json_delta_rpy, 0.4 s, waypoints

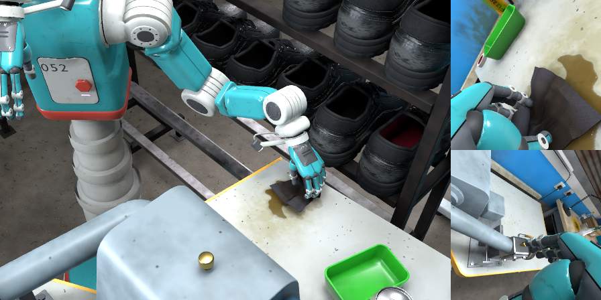R 345 34 1107, 0 0 -100, 100 0 0, 63, tips 10 -8 81, 14 69 82, 3 70 83, -8 70 80, -19 69 68. L 215 433 771, 2 1 -100, -83 -56 -2, 29, tips 10 -12 82, 14 -51 83, 3 -51 82, -8 -45 80, -18 -47 72. Camera 868 286 1550, -69 0 -72, 0 100 1

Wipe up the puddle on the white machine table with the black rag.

{"right": {"position": {"x": -0.2, "y": -0.4, "z": 0.1}, "rotation": {"roll": 0.1, "pitch": -0.1, "yaw": 0.0}}, "left": {"position": {"x": -3.0, "y": -33.4, "z": -0.9}, "rotation": {"roll": -0.1, "pitch": 0.1, "yaw": 0.0}, "grip": 0.45, "thumb": {"thumb_x": -0.2, "thumb_y": 0.1, "thumb_z": 0.0}, "middle": {"middle_x": 0.0, "middle_y": 1.0, "middle_z": 0.0}, "ring": {"ring_x": 0.0, "ring_y": 0.1, "ring_z": 0.0}, "little": {"little_x": 0.1, "little_y": -0.5, "little_z": 0.0}}}
